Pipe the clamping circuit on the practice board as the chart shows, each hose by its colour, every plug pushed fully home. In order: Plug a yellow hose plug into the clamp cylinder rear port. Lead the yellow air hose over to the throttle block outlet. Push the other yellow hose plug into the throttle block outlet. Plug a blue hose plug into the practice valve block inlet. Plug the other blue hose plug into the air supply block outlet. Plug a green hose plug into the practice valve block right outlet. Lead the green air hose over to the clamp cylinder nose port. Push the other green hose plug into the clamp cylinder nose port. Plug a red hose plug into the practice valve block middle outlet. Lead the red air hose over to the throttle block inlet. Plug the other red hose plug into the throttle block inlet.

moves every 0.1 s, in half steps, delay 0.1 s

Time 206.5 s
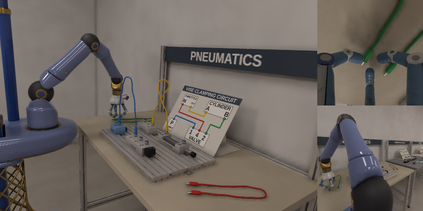C513 R439611619502600501536500407028t500478633i519511632m481511632e413497560

R500522500
R500518500
R500510500
hold
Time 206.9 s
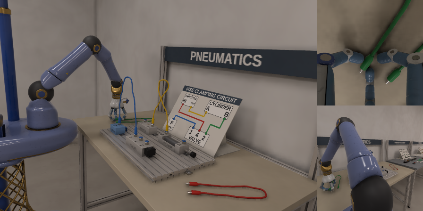C513 R439616619502600501536500407028t500478633i519511632m481511632e415499562

hold
Rt500504500i496498500m504498500
R500502500
R498502500t500504500
Rt500503500i496498500m504498500
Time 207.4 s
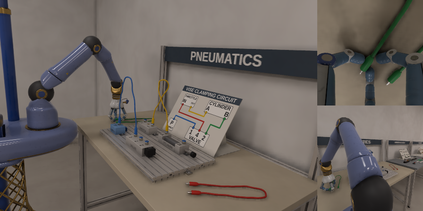C513 R439616619502600501536500407022t500481632i517510632m483509632e415499562

R500502498t500498501i496498501m499500501
Rt500498500i496497500
Rt500501499i498498498m502499499
R498504500t500507496i495497495m508496495
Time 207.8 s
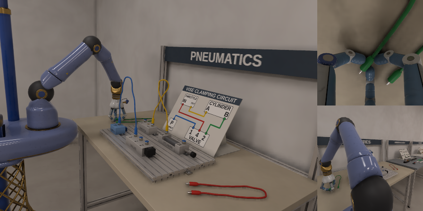C513 R439616619502600501536500407019t500481633i513508633m484509632e414499562

Rt500511494i491495492m512493492
Ri491494493
Ri490493493m509493494
Rt500509495
